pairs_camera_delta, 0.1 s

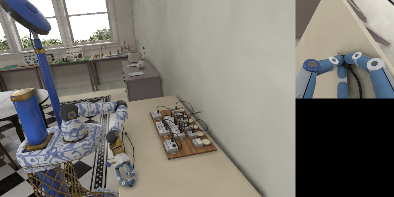R -90 421 950, 41 83 -38, -24 50 83, 7, tips 0 -11 146, 11 1 145, -12 1 145. Base. Camera 750, -9 -92 -38

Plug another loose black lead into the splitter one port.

position x=+0 y=-7 z=-3 rotation rx=+0.3 ry=-0.1 rz=+0.2 grip=-7 thumb thumb_x=+0 thumb_y=+10 thumb_z=-5 index index_x=-14 index_y=-3 index_z=-7 middle middle_x=+14 middle_y=-2 middle_z=-6 | base forward=+0 left=+0 turn_left=+0.0
